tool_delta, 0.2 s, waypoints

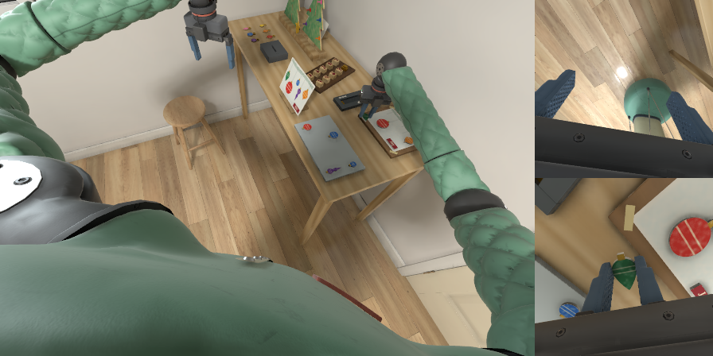R 408 657 676, 0 100 0, 99 0 -12, 27. L -166 412 661, 0 100 0, 93 0 -38, 110. Base. Head 22 60. Camera 720, 0 87 49, 100 0 0

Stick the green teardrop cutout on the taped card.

R517527502500501533497 L500500500 B500500500 E499500
